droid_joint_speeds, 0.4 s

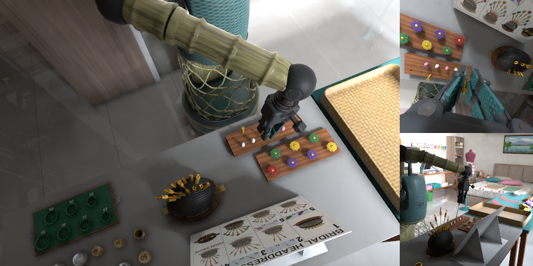R joints 142 18 45 92 -48 -83 48, 743 -90 238, -1 -23 -97, 0 -97 23, 11. Torso joints 430. Base. Camera 1040 -317 1001, -44 4 -90, 35 93 -13

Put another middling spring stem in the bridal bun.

[0.03, 0.12, -0.22, -0.09, -0.26, -0.15, -0.26, 1.00, 0.005, 0.000, 0.000, 0.000]
